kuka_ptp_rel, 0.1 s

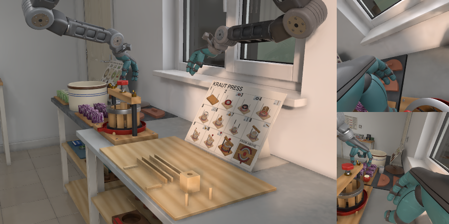R joints 0 41 -39 113 41 -32 17, 401 -66 313, -3 45 -89, 87 45 20, 20, tips 15 29 124, 23 64 125, 6 64 126, -10 40 66. L joints 14 46 -44 98 24 -44 30, 507 243 257, 1 2 -100, -96 28 -1, 54, tips 2 -17 122, 24 -86 125, 6 -86 125, -10 -41 66. Torso joints 762. Base. Camera -1045 -234 466, 96 18 -22, 18 -98 0

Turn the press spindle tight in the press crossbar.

R: PTP_REL {A1 0.10, A2 -0.17, A3 -0.04, A4 -0.08, A5 -0.06, A6 -0.04, A7 0.00}
L: PTP_REL {A1 -1.57, A2 1.15, A3 0.46, A4 1.57, A5 -0.74, A6 0.23, A7 0.90}
L: GRIP(61.1)
L: SET_thumb({thumb_x 2.4, thumb_y 0.8, thumb_z 0.0})
SET_base({forward -0.2, left -0.2, turn_left -0.05})
